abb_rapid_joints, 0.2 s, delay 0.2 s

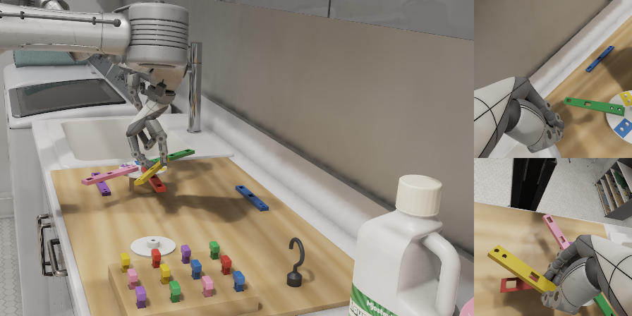R joints 82 44 -85 112 99 -69 -61, 545 -73 117, 29 -23 -93, -73 58 -37, 17, tips 15 32 135, 26 65 135, 6 65 135, -11 47 60. L joints 77 67 -90 131 40 -61 83, 591 161 187, 0 0 -100, -97 26 0, 0, tips 17 -42 133, 25 -52 135, 6 -53 135, -11 -45 65. Torso joints 888. Base. Camera 146 -1330 541, 42 86 -30, 90 -42 4
T_ROB_R: MoveAbsJ [81.5,43.6,-84.8,111.6,98.7,-68.9,-61.0], vmax, fine, tool0;
T_ROB_R: g_MoveTo 17.0;
T_ROB_R: Set_thumb [15.4,32.0,134.9];
T_ROB_R: Set_index [25.5,65.5,135.4];
T_ROB_R: Set_middle [6.4,65.0,135.4];
T_ROB_R: Set_ring [-10.9,47.0,60.2];
T_ROB_L: MoveAbsJ [76.6,67.0,-89.5,131.4,40.2,-61.1,82.8], vmax, fine, tool0;
T_ROB_L: g_MoveTo 0.0;
T_ROB_L: Set_thumb [17.2,-41.8,133.3];
T_ROB_L: Set_index [25.0,-52.0,134.9];
T_ROB_L: Set_middle [6.4,-52.6,134.6];
T_ROB_L: Set_ring [-11.1,-44.9,64.9];
Set_torso [888.5];
Set_base [0.0,0.0,0.0];

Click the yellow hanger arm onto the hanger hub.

T_ROB_R: MoveAbsJ [81.3,43.7,-83.4,103.8,100.2,-61.6,-41.5], vmax, fine, tool0;
T_ROB_R: g_MoveTo 2.0;
T_ROB_R: Set_thumb [15.4,49.0,129.9];
T_ROB_R: Set_index [24.8,57.9,133.0];
T_ROB_R: Set_middle [6.1,57.7,132.4];
T_ROB_R: Set_ring [-10.9,46.5,60.5];
T_ROB_L: MoveAbsJ [77.7,67.1,-91.0,131.4,39.9,-60.4,83.6], vmax, fine, tool0;
T_ROB_L: Set_thumb [17.7,-44.8,132.6];
T_ROB_L: Set_index [26.1,-54.5,134.9];
T_ROB_L: Set_middle [6.4,-52.7,134.7];
T_ROB_L: Set_ring [-11.0,-45.0,65.1];
Set_base [0.1,0.0,0.0];
